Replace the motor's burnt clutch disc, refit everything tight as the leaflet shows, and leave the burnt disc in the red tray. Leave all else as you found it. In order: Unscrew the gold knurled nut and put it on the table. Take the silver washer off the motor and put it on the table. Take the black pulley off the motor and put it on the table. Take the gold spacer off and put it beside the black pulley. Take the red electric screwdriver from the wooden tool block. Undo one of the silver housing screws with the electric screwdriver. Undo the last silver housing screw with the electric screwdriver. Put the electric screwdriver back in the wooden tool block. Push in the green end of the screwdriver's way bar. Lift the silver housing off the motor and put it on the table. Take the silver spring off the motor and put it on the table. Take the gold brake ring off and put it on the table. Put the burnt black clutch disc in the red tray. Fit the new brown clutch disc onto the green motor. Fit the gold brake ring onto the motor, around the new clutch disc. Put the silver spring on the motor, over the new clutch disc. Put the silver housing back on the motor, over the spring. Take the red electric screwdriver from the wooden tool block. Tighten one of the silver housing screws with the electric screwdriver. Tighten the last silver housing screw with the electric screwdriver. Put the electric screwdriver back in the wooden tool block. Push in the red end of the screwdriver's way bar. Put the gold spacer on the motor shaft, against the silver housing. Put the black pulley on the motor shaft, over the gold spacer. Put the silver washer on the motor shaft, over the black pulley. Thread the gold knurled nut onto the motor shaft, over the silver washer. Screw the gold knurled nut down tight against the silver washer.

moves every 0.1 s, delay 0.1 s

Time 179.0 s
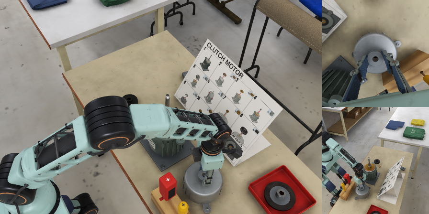C552 R538757380500600500513500401043e473636349

R500452500500499500500
R499445502500498500500
R498444503500497500500
R497444504500497499500
R496444505500497499500
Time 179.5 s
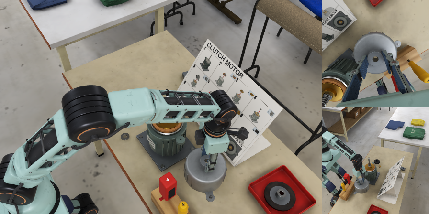C552 R538731381499600500516500401043e465627348

R495445507500497500500
R495445509500497500500
R493446510500497500500
R491447513500497500500e489492502
R489448516500496499500e490493503
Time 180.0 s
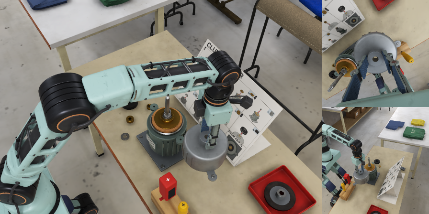C552 R534702386499600500522500402043e455621350

R487449518500496499500
R483452522500495500500
R481456526500495500500
R478461531500494500500
R475468535500494500500
